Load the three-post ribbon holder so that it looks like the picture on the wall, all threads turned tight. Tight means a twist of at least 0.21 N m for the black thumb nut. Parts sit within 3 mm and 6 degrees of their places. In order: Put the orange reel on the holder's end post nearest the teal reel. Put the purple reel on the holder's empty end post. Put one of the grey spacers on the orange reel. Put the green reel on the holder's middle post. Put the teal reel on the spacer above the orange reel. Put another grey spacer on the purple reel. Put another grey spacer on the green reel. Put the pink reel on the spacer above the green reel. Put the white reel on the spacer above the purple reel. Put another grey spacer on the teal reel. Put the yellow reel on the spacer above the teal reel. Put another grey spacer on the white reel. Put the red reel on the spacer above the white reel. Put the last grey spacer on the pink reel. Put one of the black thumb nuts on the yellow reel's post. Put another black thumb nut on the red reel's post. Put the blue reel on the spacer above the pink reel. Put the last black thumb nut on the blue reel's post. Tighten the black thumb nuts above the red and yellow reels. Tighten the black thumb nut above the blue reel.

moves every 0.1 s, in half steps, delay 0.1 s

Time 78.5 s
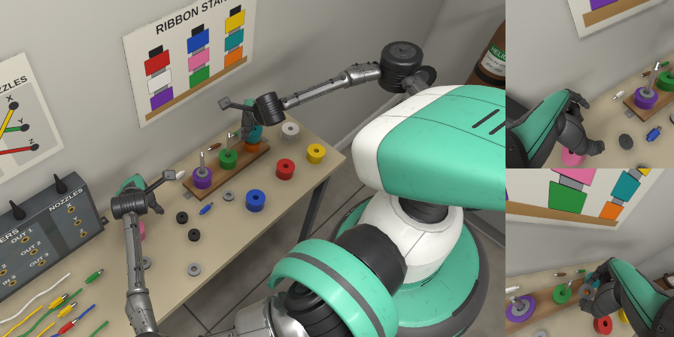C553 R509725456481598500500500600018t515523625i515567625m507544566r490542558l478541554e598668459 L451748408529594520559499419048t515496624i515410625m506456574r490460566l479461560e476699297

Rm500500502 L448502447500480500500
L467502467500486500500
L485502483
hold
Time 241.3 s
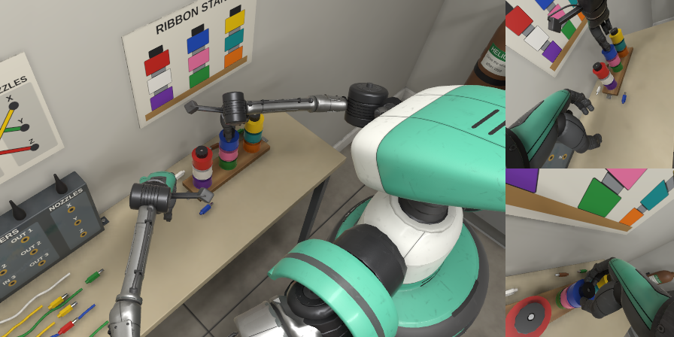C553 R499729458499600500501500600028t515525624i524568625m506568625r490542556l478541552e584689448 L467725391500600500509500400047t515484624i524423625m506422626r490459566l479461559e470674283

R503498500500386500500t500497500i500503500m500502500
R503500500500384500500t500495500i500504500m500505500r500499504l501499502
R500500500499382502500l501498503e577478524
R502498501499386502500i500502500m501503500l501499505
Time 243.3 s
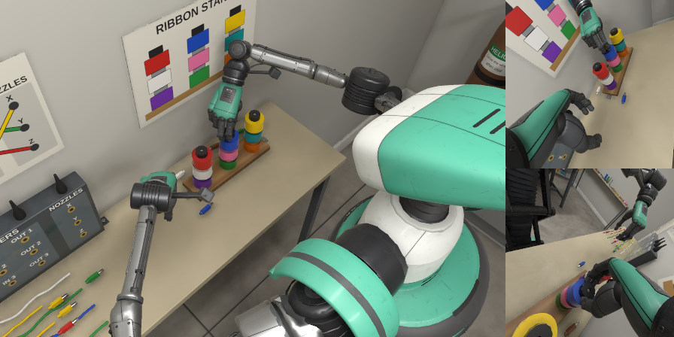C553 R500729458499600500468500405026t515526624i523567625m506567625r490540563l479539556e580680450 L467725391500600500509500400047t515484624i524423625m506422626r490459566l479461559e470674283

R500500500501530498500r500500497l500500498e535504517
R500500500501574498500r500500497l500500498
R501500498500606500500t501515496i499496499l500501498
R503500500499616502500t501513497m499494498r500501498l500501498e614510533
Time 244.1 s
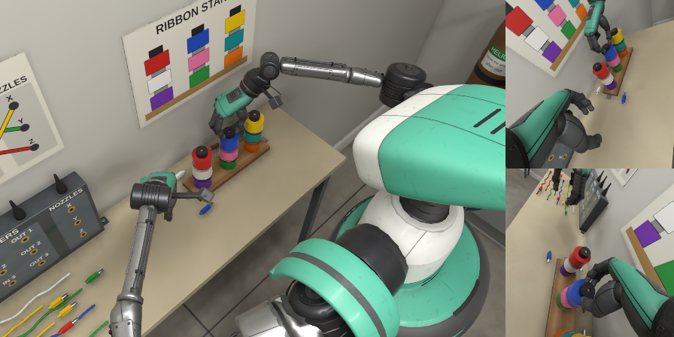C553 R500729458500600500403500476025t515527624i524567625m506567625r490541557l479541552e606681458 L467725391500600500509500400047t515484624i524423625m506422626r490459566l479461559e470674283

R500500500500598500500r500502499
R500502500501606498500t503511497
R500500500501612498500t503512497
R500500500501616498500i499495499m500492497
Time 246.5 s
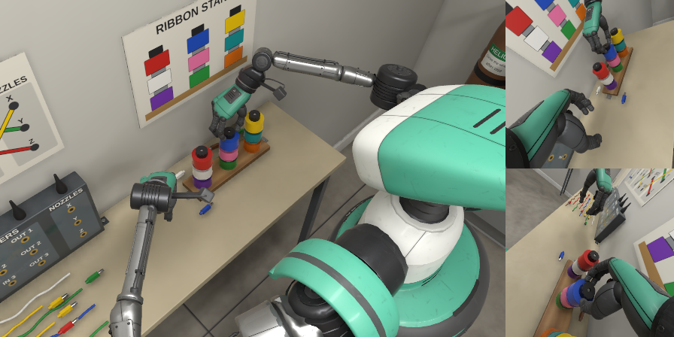C553 R500729458500600501425500434032t515523624i523571625m506570625r490540566l479539560e596682456 L467725391500600500509500400047t515484624i524423625m506422626r490459566l479461559e470674283

R500496497500426500500t500503500m500497500
R501496498501476498500t500505499i500499500m500498499r500500499l500500499
R503500500500538497500t500511497i500497499m500496498r500500497l501500497
R503500500501586498500t501517495i499494498m500494497
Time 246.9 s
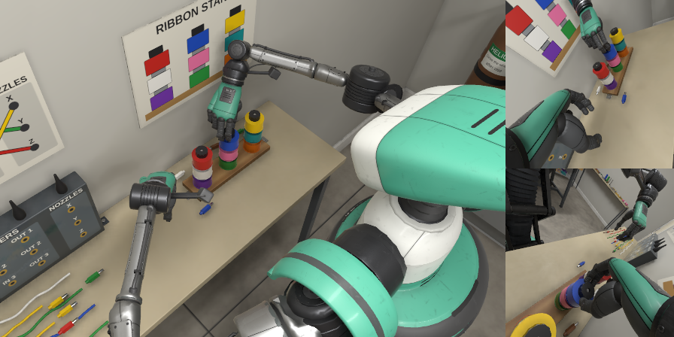C553 R499729458499600500468500405028t516524624i523568625m506567625r490540566l479539560e581679450 L467725391500600500509500400047t515484624i524423625m506422626r490459566l479461559e470674283

R503500500500612500500t502516496m500495498r500500497l501500497e616514539
R504498498499616502500t503516496i499493498m500493498r500500497l501500497
R502498497499610502500r500500497
R501498496499602502500t503514497m499492498r500500497l500500498
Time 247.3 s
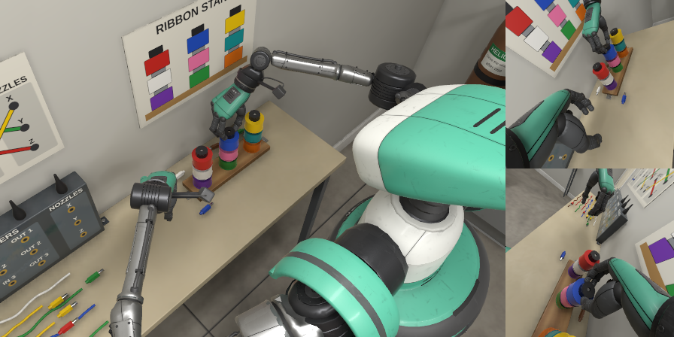C553 R500729458500600501415501447025t514527624i523567625m506567624r490540562l479539556e600681457 L467724391500600500509500400047t515484624i524423625m506422626r490459566l479461559e470674283

R501498496499600502500r500500497l500500498
R500498497500598500500
R500498497500600500500r500501498l500501498
R500500497502608501500
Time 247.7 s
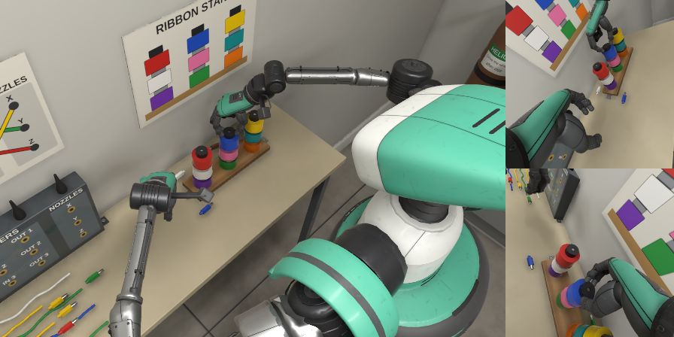C553 R500729458500600500401500515025t514527624i524567625m506567625r491539559l479539553e608680459 L467725391500600500509500400047t515484624i524423625m506422626r490459566l479461559e470674283

R500498497502614501500
R498498499501618498500r499501499l500501499
R498498499501618498500
R498498499503620500500t503513497i499493499r499501499l500501499e398514462
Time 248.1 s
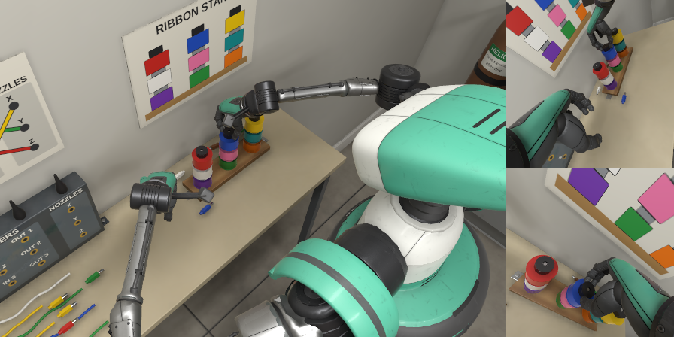C553 R500729458499600499439500579025t515527624i524567625m506567625r490541557l479540552e599683456 L467725391500600500509500400047t515484624i524423625m506422626r490459566l479461559e470674283

R498498499503606500500m500493498r500502499l500501499
R498496499503564500500t502512497
R500498500501524498500t502511497i499494498m500494498
Rt502510497i499495498m500495498
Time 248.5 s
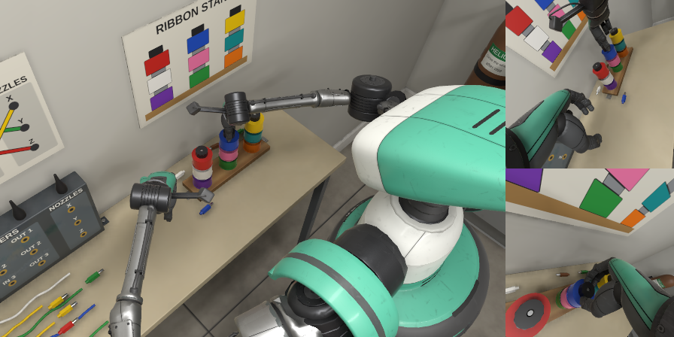C553 R500729458499600500503500600025t515527624i524567625m506567625r490542556l478542551e584686450 L467725391500600500509500400047t515484624i524423625m506422626r490459566l479461559e470674283

Rt502509498i499495499
Rt501506499i500497500m500497499
R500498500500504500500t500502500i500499500m500499500
R500498500500492500500t500499500i500501500m500501500
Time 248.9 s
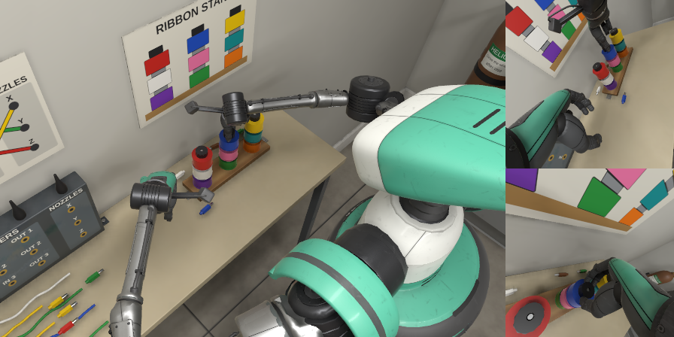C553 R500729458500600500504500600026t516526624i523568625m506566625r490543556l478542551e583686449 L467725391500600500509500400047t515484624i524423625m506422626r490459566l479461559e470674283

R500498500500448500500t500499500m500502500
R500500500500406500500t500498500i500502500m500502500e579486539
R503500500500388500500t500498500i500503500m500502500
R504498498499384502500t500495500i500505500m500505500r500499502l500499501
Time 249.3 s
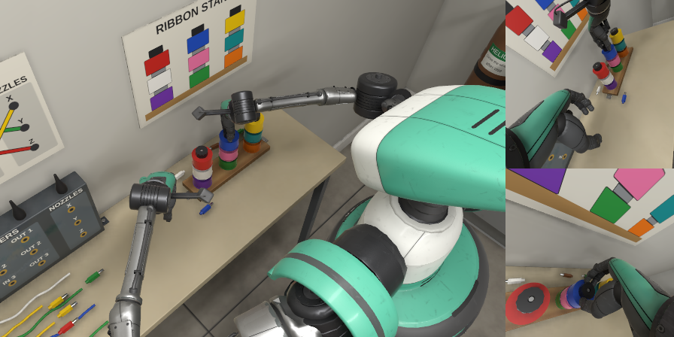C553 R499729458500600500473500596030t515524624i523569625m506569625r490543556l478542551e590685453 L467725391500600500509500400047t515484624i524423625m506422626r490459566l479461559e470674283

R502500497499382502500r500497503l501498505e583482524
R500500500499384502500r500498506l500499504
R499498502499394502500i500501500m501502500r500499504l501498504e541476512
R499498502498402503500l500499504
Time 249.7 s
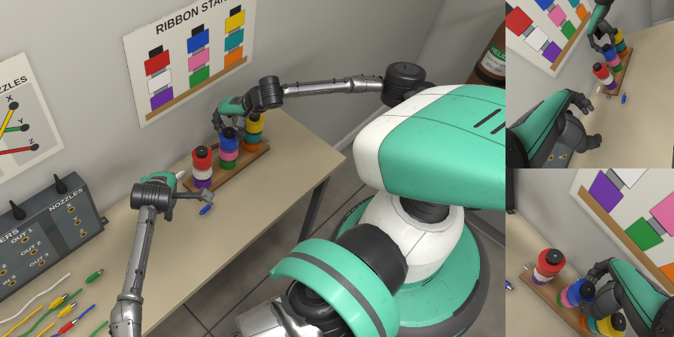C553 R500730457501600501411501546039t515520624i523574625m506573625r490540560l478540554e606681458 L467724391500600500509500400047t515484624i524423625m506422626r490459566l479461559e470674283

R500498500498406503500r500500502l501499504
R500498503498408503500r500500502
R500498503499404502500t500504500i500496500m500496500r500500504
R499498502499398502500t500505500i500495500m500495500l500500501
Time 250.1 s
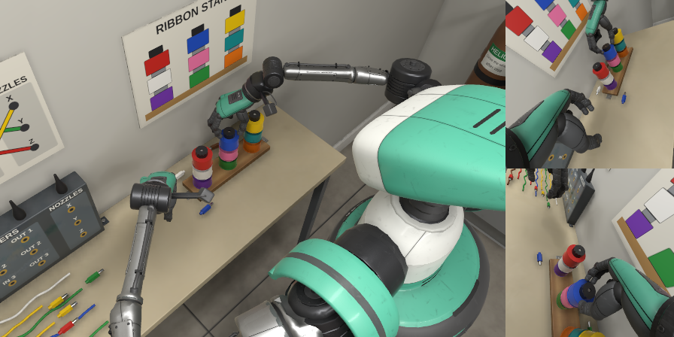C553 R500729458500600501402500480040t515519624i523574625m507575625r490540563l479539559e607679459 L467725391500600500509500400047t515484624i524423625m506422626r490459566l479461559e470674283

R498498499500392500500t500505500i500495500m500495500
R498500499500386500500t500504500i500495500m500495500e389488467
R498498499500394500500t500501500i500499500m500499500
R498496499500430500500t500506498i500497499m500497499r500500499l500500499
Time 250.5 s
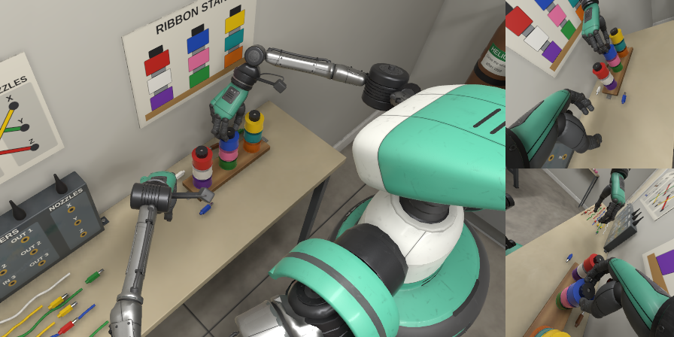C553 R500730458500600501442500419029t516524624i523568625m507569625r490540566l479539560e590680454 L467725391500600500509500400047t515484624i524423625m506422626r490459566l479461559e470674283

R500498500500480500500t500513497i499495499m500495498r500500497l501500497
R502500501501542498500t500518495i499493498m499493497
R503500500501590498500m499494498r500500497l501501497e599516542
R503500500500614500500t501517496i499492498m500494498r500500497l501501497
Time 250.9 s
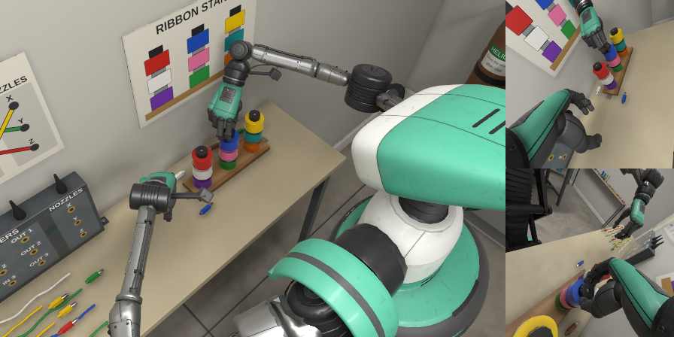C553 R499729458499600500458500409026t516526624i523566625m506566624r490540564l479539557e584679452 L467725391500600500509500400047t515484624i524423625m506422626r490459566l479461559e470674283

R501500498500616500500m500493498r500500497
R501498498500606500500r500500497l500500498
R501500498499598502500t503515496r500500497l500500498
R501500498499594502500
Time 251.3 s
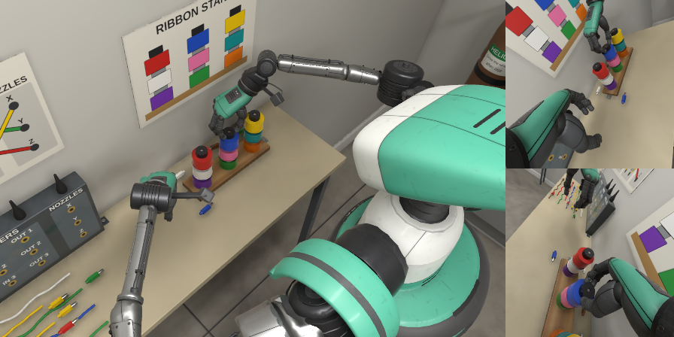C553 R500729458500600500406500465025t514527624i524566625m506567625r490540560l479540554e604680458 L467725391500600500509500400047t515484624i524423625m506422626r490459566l479461559e470674283

R501500498502594501500t503512497i499494499m500494498r500501498l500501498
R501500498503596500500t503511497
R500500500501604498500
R500500500501612498500t503509498i499494498r499501499l500501499
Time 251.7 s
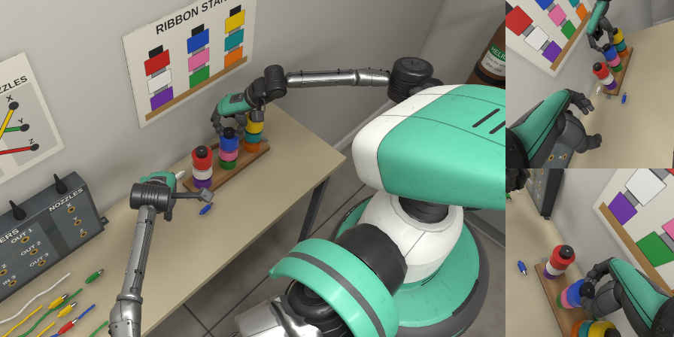C553 R500729458499600500405499530025t515527624i524567625m506568625r491541557l479541552e608679459 L467725391500600500509500400047t515484624i524423625m506422626r490459566l479461559e470674283

R500500500501618498500m500494498e425514482
R500500500501618498500r499501499
R500498500502618497500t502511497i499493498r500502499
R500498500502608497500t501509498i499495499m500496499r500501500
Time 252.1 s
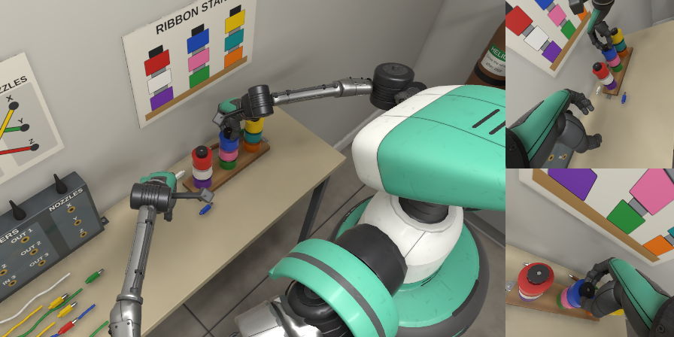C553 R499729458498600499455501590026t516527624i523567625m506567624r490542557l478542551e595682456 L467725391500600500509500400047t515484624i524423625m506422626r490459566l479461559e470674283

R501498498502570497500t500503500i500499500m500499500r500499500e436504468
R501498498502522497500t500499500i500501500m500501500
R502498501501458498500i500502500m500501500
R502500501500410500500t500498500i500502500m500502500
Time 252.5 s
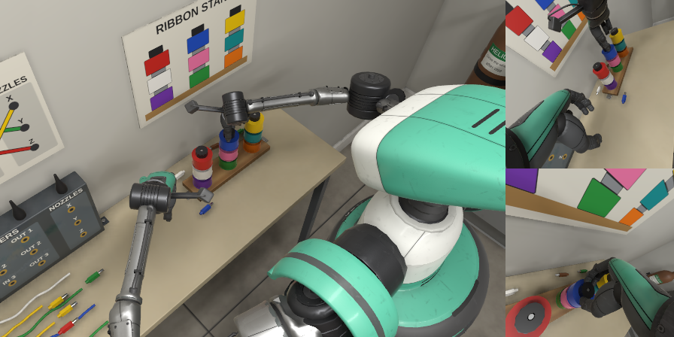C553 R499729457499600500504500600028t515526624i524568625m506568625r490541556l478542551e583683450 L467724391500600500509500400047t515484624i524423625m506422626r490459566l479461559e470674283

R503500500500388500500t500497500i500502500m500502500e593484540
R503500500500384500500t500495500i500504500m500505500r500500502l500499501
R503498500500382500500i500504500r500501504l500499504
R502498501499384502500t499497500r500499505l500499503e568482517
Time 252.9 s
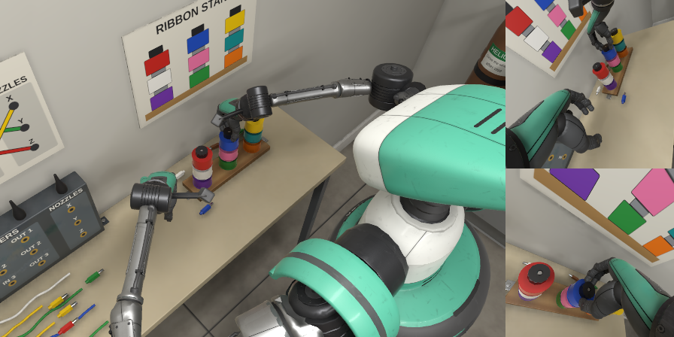C553 R499730457500600500438500579034t516522624i524571625m506571625r490541557l478541551e599681457 L467725391500600500509500400047t515484624i524423625m506422626r490459566l479461559e470674283

R502498501500392503500i500502500r500499503l501499505e543474513
R500498503499402504500r500498504l500500503
R499498502499406502500l500500503
R499498504499408502500r500500502
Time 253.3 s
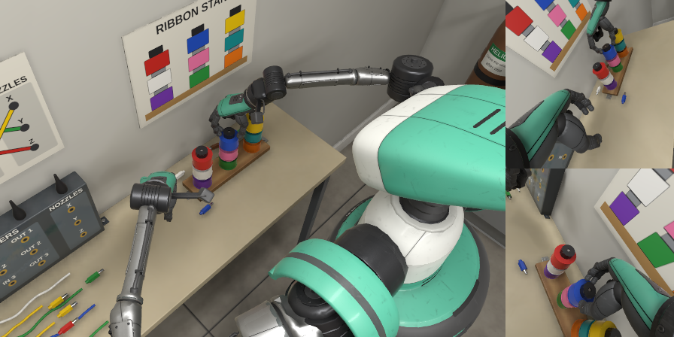C553 R500729457500600501401500514040t515520624i524574625m506574625r490540562l478540556e608677459 L467725391500600500509500400047t515484624i524423625m506422626r490459566l479461559e470674283

R499498502499404502500t500504500i500497500m500497500r500501503l501499502
R499498502499398502500t500505500i500495500m500496500l501499502
R499498502499392502500t500505500m500496500
R499498502500388500500t500504500i500496500m500496500
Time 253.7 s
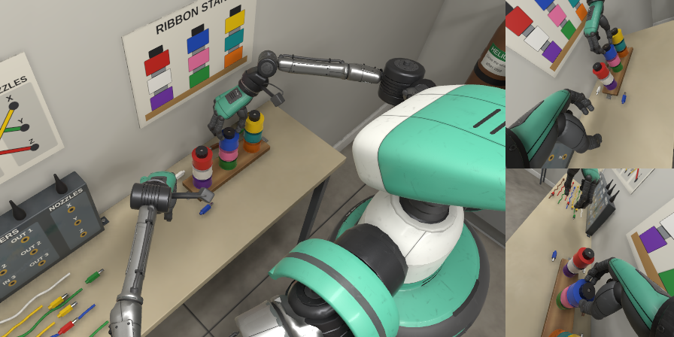C553 R500729458500600501414500449034t515522624i524572625m506572625r490540566l479539559e601679458 L467725391500600500509500400047t515484624i524423625m506422626r490459566l479461559e470674283

R500498500500392500500t500501500i500499500m500499500
R500498497500428500500t500505499i500498500m500498500r500500499
Rt501511497i499495499m500496499r500500497l500500498
R502498501501494498500t501518495i499492498m500493497l501500497
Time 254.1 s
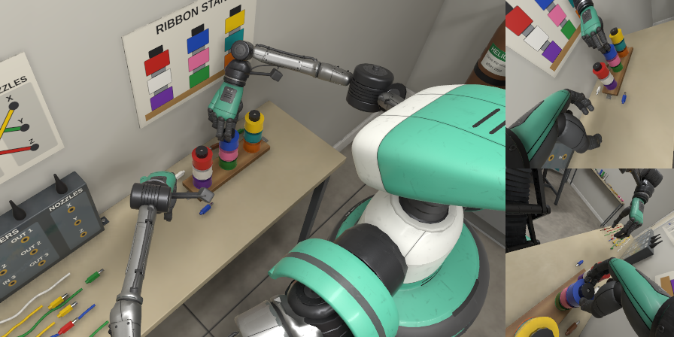C553 R499729457498600500466499406030t516524625i524569625m506569625r490540566l479539560e582678451 L467725391500600500509500400047t515484624i524423625m506422626r490459566l479461559e470674283

Rm500494498r500500497
Rt501517496i499493498m500493498r500500497l501501497
R500498497r500500497
R500498497501498498500r500500497l500500498
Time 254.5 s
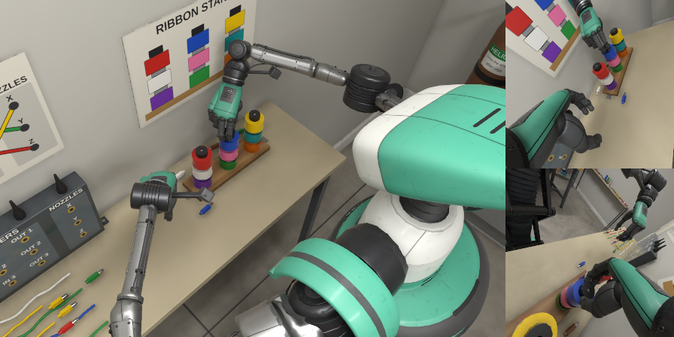C553 R500729458499600500468499405025t516527624i523567625m507567625r490540562l479540556e580678450 L467725391500600500509500400047t515484624i524423625m506422626r490459566l479461559e470674283

R501498498501504498500t500516496r500500497l500500498e505492504
R500500500501542498500e553502523
R500500500500586500500t500514496i500495499m499495498r500501497l500501498
R501500498499610502500m499496498l500501498
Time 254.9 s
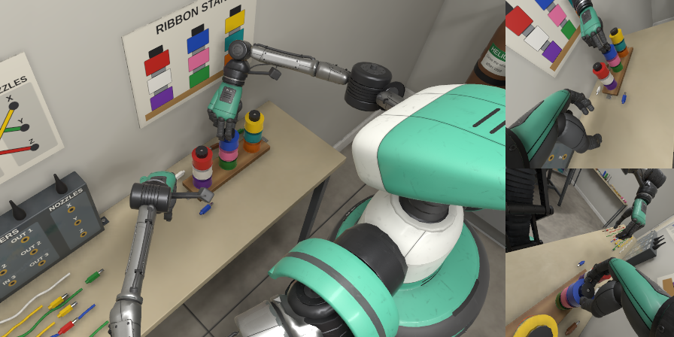C553 R499729458500600501459501409025t516526624i523566625m507567625r490540559l479540553e583678452 L467725391500600500509500400047t515484624i524423625m506422626r490459566l479461559e470674283

R501500498499612502500t501512497i500496499m500496499e605496531
R501500498499604502500r499501499l500501499
R498500499500596500500t502513497i499495499m500494498
R500500497500592500500
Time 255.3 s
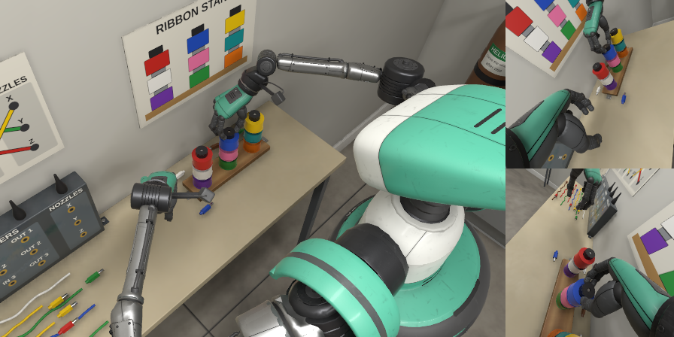C553 R500729458500600500407500462026t514527624i524567625m507568625r490541557l478541552e604678459 L467725391500600500509500400047t515484624i524423625m506422626r490459566l479461559e470674283

R500500500500592500500t503512497r500502499
R500500500500594500500
R500500500501600498500
R500500500501610498500
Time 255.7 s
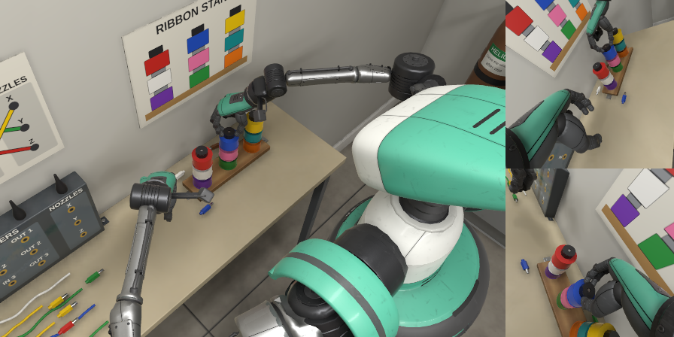C553 R500729457499600499403500526025t513527624i524567625m506568625r490543556l478542551e608676460 L467725391500600500509500400047t515484624i524423625m506422626r490459566l479461559e470674283

R500500503501616498500t505511497
R500500503501620498500
R502500504502620497500t506512497i498494498m499491497
R502498504502616497500t505511498i499495499m499492498e398512459
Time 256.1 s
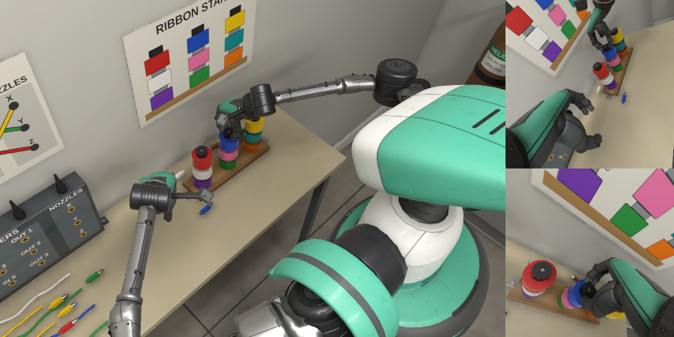C553 R499729457498600499449500586025t514528624i524566625m506569625r490543556l478542551e597679457 L467725391500600500509500400047t515484624i524423625m506422626r490459566l479461559e470674283

R503498502502582497500t502505499i499498499m500497499
R503498500502538497500t499500500i500501500m501501500
Rt499499500i500501500m501502500
Rt500499500i500502500m500503500
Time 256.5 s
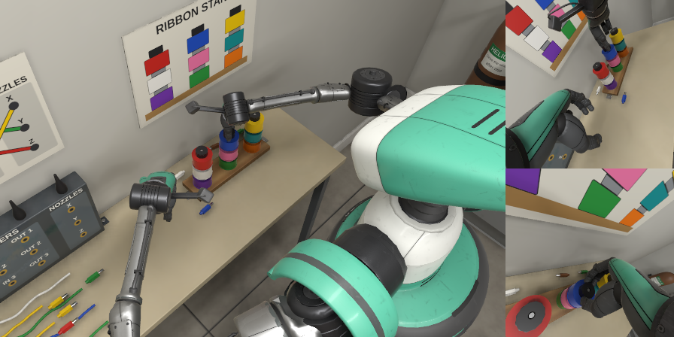C553 R499729457498600500504500600027t514526624i524567625m506569625r490543556l478542551e583681451 L467725391500600500509500400047t515484624i524423625m506422626r490459566l479461559e470674283

Rt500498500i500502500m500503500
Rt500495500i500505500m500505500
R500500500t500495500i500505500m500503500r500499502l500498504
Rt501496500r500498506l500499503
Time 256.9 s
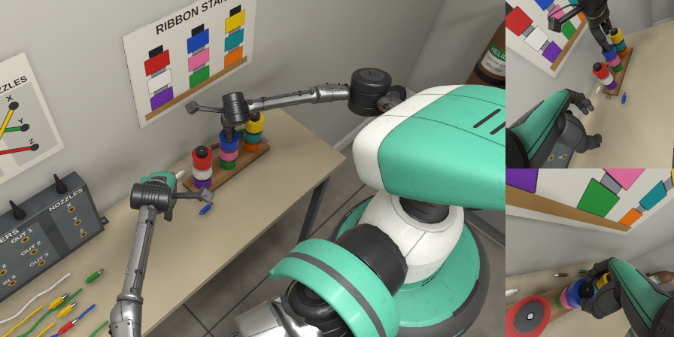C553 R500729457499600500504500600033t513524624i524571625m507573625r490543556l478542551e583681451 L467725391500600500509500400047t515484624i524423625m506422626r490459566l479461559e470674283

Rr500499504l501498506
Rr500497504l501499504
Rt501499500r500498504l501499504
hold
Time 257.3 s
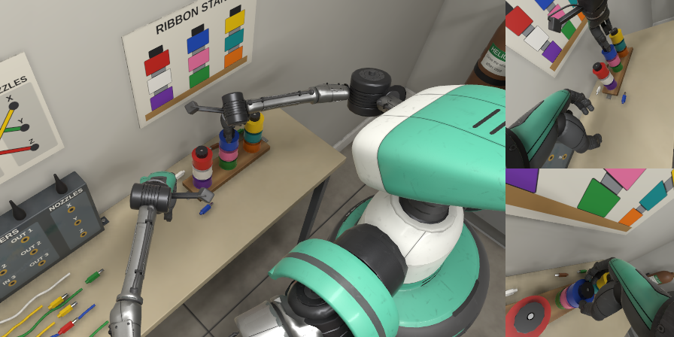C553 R500729457499600500504500600040t514520624i524574625m507574625r490541561l479539557e583681451 L467725391500600500509500400047t515484624i524423625m506422626r490459566l479461559e470674283

hold
R500500500500462500500r500501502l500500501
R500500500500422500500
R503500502500402500500
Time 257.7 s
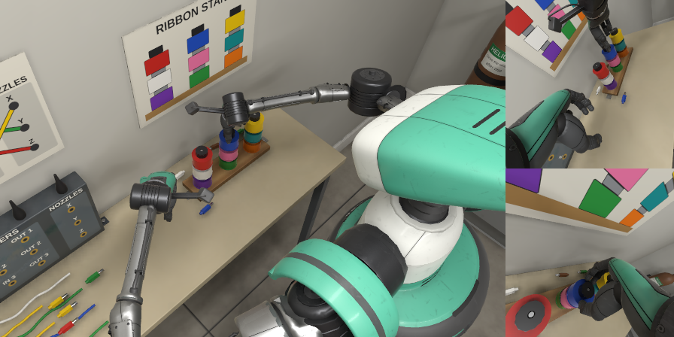C553 R499729457499600500496500600040t515519624i524574625m507574625r490539565l479539559e585681452 L467725391500600500509500400047t515484624i524423625m506422626r490459566l479461559e470674283

R504500501500400500500e582484531
R503500500499398502500
R501498498499398502500
R500498500499398502500
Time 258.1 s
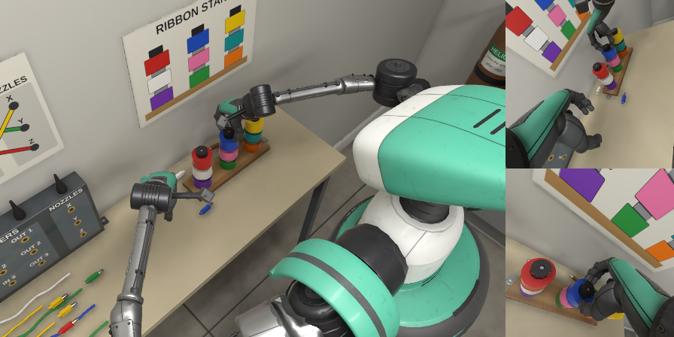C553 R500730458500600500432500574040t515519624i524574625m507574625r490540566l479539560e600679458 L467725391500600500509500400047t515484624i524423625m506422626r490459566l479461559e470674283

R500496500499406502500
R499494502499438502500
hold
hold
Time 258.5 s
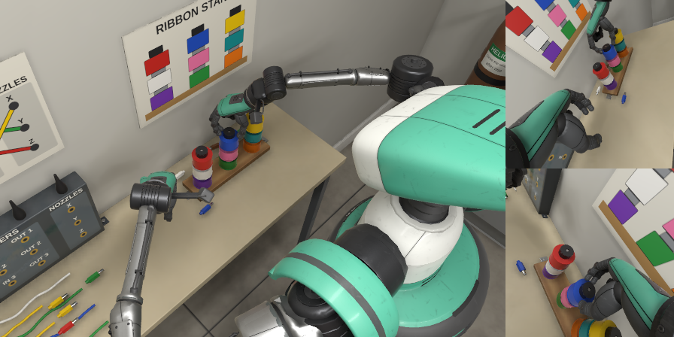C553 R500729458500600501402500522040t515519624i524574625m507574625r490540566l479539560e608677459 L467725391500600500509500400047t515484624i524423625m506422626r490459566l479461559e470674283

hold
hold
Rt500505500i499495500m500495500
Rt500511500i499490500m500489500
Rt500511500i500489500m500489500
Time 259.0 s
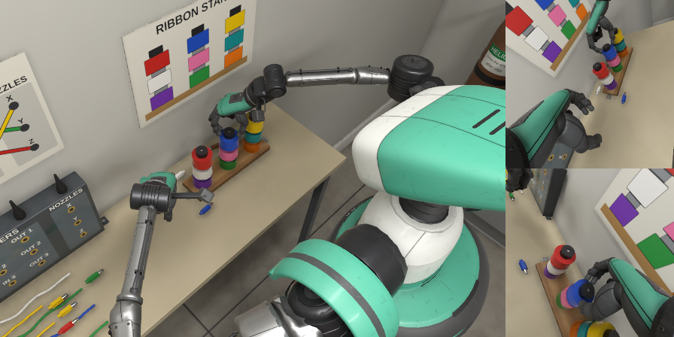C553 R499729458500600500402500520038t515520624i524573625m507573625r490540566l479539560e608677459 L467725391500600500509500400047t515484624i524423625m506422626r490459566l479461559e470674283

Rt500502500i500498500m500499500
R501500498t501511497i499497499m499496498r500500499l500500499
Rt502524492i498491497m499490495r500500497l501500497
Rt503532487i498486495m499485493
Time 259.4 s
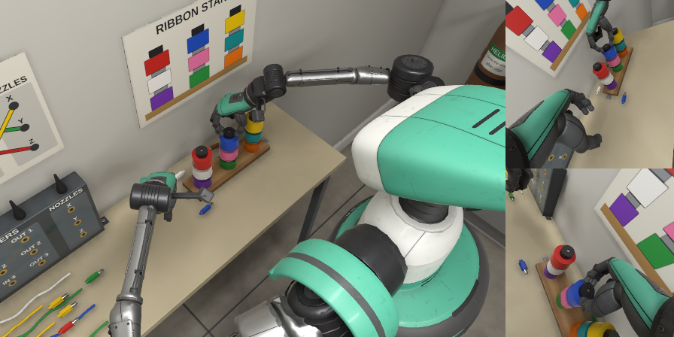C553 R499729457500600500402500520026t515527624i523567625m506568625r490540565l478539559e608677459 L467725391500600500509500400047t515484624i524423625m506422626r490459566l479461559e470674283

Rr500500497l501501497
R500498500500508500500t503532487i498483495m500482493r500500497l501501497e499492502
R500498500500524500500
R500498500500536500500r500500497l500500498
